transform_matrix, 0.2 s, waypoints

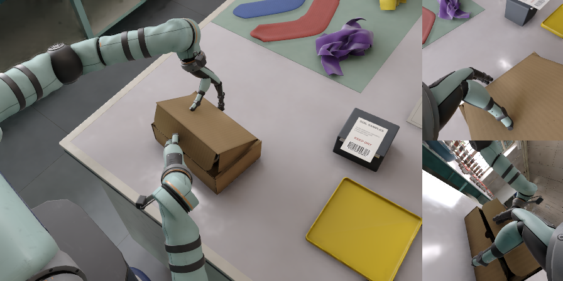R 409 -14 99, 28 32 -91, 59 69 42, 81, tips 13 -10 103, 18 89 104, 4 90 105. L 578 46 98, -56 -37 -74, -82 15 54, 81, tips 12 13 101, 18 -87 105, 4 -90 105. Base. Camera 140 -480 924, 37 44 -82, 71 -70 -6
right matrix: -0.761 0.586 0.277 0.409 0.648 0.690 0.321 -0.014 -0.003 0.424 -0.906 0.099; gripper: 0.081; thumb: 0.013 -0.010 0.103; index: 0.018 0.089 0.104; middle: 0.004 0.090 0.105
left matrix: 0.087 -0.825 -0.559 0.578 -0.916 0.154 -0.370 0.046 0.391 0.544 -0.742 0.098; gripper: 0.081; thumb: 0.012 0.013 0.101; index: 0.018 -0.087 0.105; middle: 0.004 -0.090 0.105
base: 0.000 0.000 0.000

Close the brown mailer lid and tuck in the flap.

right matrix: -0.761 0.588 0.275 0.416 0.649 0.690 0.319 -0.014 -0.002 0.421 -0.907 0.079; gripper: 0.079; thumb: 0.013 -0.010 0.104; index: 0.018 0.088 0.104
left matrix: 0.061 -0.858 -0.510 0.577 -0.911 0.160 -0.379 0.047 0.407 0.488 -0.772 0.096; thumb: 0.013 0.010 0.103; index: 0.017 -0.089 0.104
base: 0.000 0.000 -0.001
